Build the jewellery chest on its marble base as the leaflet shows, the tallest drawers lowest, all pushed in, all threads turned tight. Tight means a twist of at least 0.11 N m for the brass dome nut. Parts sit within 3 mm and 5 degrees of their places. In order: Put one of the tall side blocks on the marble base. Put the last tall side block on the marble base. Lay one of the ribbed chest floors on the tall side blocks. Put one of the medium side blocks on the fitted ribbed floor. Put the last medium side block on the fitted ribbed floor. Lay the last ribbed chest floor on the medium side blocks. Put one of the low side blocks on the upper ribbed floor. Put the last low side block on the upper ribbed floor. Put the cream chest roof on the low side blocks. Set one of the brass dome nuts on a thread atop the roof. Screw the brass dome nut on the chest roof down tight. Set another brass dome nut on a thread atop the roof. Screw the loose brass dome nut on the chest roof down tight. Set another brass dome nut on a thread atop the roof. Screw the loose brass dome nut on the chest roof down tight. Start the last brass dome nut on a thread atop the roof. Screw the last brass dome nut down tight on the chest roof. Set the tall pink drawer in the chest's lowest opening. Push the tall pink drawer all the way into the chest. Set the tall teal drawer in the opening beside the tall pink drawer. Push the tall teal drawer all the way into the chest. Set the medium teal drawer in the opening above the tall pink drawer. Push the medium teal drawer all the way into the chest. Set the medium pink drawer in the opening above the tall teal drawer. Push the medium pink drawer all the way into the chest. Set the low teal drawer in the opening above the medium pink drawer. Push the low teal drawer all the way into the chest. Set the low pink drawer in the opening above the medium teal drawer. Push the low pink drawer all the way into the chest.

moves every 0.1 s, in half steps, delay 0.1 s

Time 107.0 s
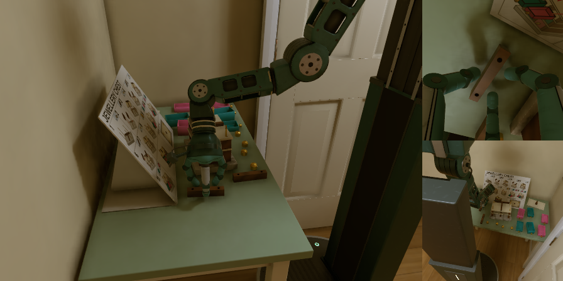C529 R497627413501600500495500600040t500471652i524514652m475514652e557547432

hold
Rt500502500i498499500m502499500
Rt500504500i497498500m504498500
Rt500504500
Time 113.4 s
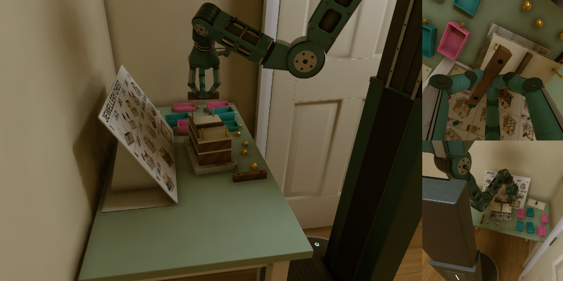C529 R495585475498600502517503401008t500477652i506504647m494503648e560547440

R496528500500486498500i491479488m511478486
R498514500i491479488m511478486
Ri491479488m511478486
Ri491479488m511478486
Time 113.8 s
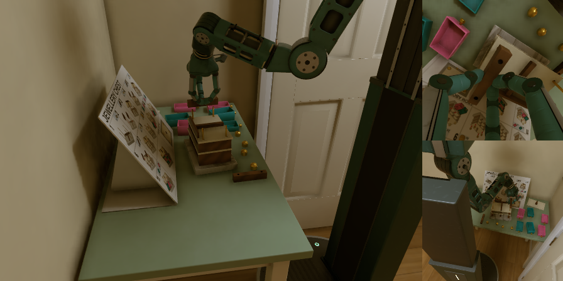C529 R494590475499600502526502403008t500477652i506504647m494503648e561548440

Ri491479488m511478486
R500500500498500500500i491479488m511478486
R500504500496500500500i491479488m511478486
R500506500496500498500i491479488m511478486
R498506500496500498500i491479488m511478486
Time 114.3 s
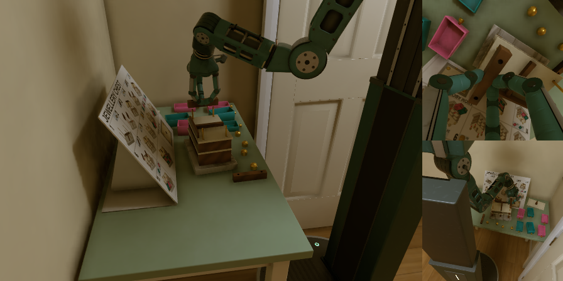C529 R495591475500600500526500403008t500477652i506504647m494503648e561548440

R498506500i491479488m511478486
R500508500498500500500i491479488m511478486
R500510500i491479488m511478486
R500512500i491479488m511478486
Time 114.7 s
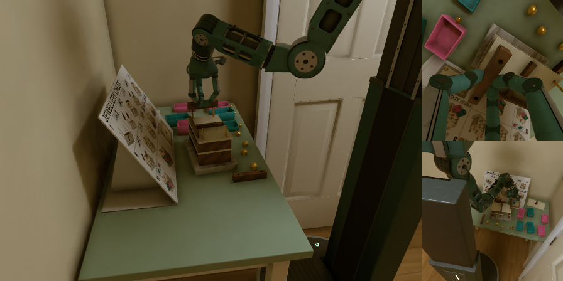C529 R494592475500600499526499403008t500477652i506504647m494503648e561548441

R500512500i491479488m511478486
R500512500i491479488m511478486
R500510500i491479488m511478486
R500510500i491479488m511478486
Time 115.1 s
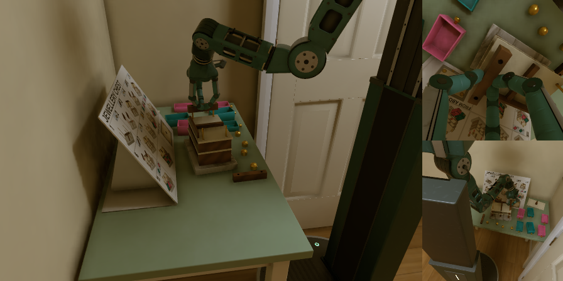C529 R494595475500600498526498403008t500477652i506504647m494503648e561548441

R500510500i491479488m511478486
R500510500i491479488m511478486
R500512500i491479488m511478486
R500512500i491479488m511478486
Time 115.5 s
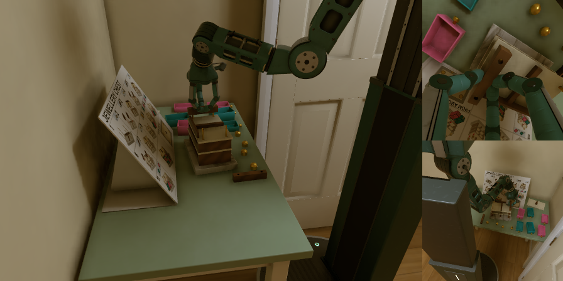C529 R494597475500600498526498403008t500477652i506504647m494503648e561548441

R500510500i491479488m511478486
R500510500i491479488m511478486
R502512500i491479488m511478486
R502512500i491479488m511478486
